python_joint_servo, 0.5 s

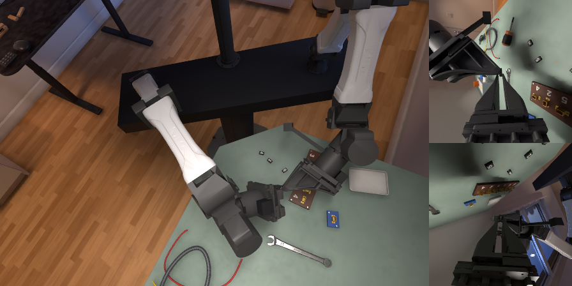R joints 27 61 37 57 30 -30, 479 70 113, -21 87 -45, -88 3 47, 9. L joints 9 19 127 -22 54 82, 475 95 111, 57 -69 -45, -46 19 -87, 8. Camera 610 -7 738, -41 -10 -90, 10 98 -16
right.servo_j([0.476, 1.067, 0.654, 0.988, 0.518, -0.522])
right.gripper.move(0.009)
left.servo_j([0.164, 0.328, 2.222, -0.388, 0.944, 1.430])
left.gripper.move(0.008)

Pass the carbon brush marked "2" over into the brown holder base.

right.servo_j([0.476, 1.067, 0.651, 0.991, 0.517, -0.522])
right.gripper.move(0.022)
left.servo_j([0.163, 0.329, 2.222, -0.385, 0.944, 1.426])
left.gripper.move(0.002)
